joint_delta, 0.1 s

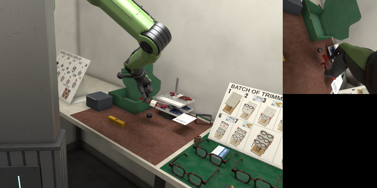R joints -37 50 106 -55 49, 264 -480 153, -22 -33 -92, 93 -36 -10, 25, tips 14 18 125, 15 72 125, 7 45 62, -10 44 55. Torso joints 940. Base. Camera -821 -271 578, 93 -15 -34, -14 -99 7

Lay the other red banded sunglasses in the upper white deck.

R611482441403513485t501514497i501488497m500500500r500500500 B500500500
